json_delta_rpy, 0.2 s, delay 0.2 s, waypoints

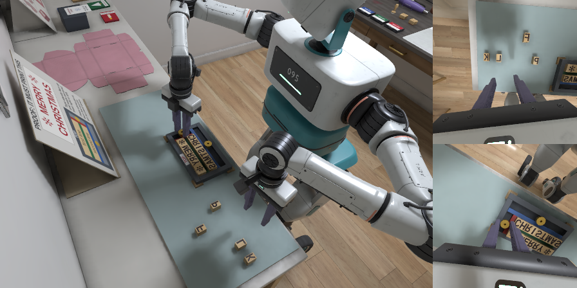R 414 -172 852, 0 0 -100, -39 92 0, 28. L 375 233 911, 0 0 -100, 27 -96 0, 51. Base. Camera 692 503 1626, -35 -56 -75, -88 47 7

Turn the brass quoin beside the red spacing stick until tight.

{"right": {"position": {"x": 0.0, "y": 0.1, "z": 0.5}, "rotation": {"roll": 0.0, "pitch": 0.2, "yaw": 52.4}}, "left": {"position": {"x": 0.1, "y": 0.1, "z": 0.0}, "rotation": {"roll": -0.1, "pitch": -0.1, "yaw": -0.5}}}
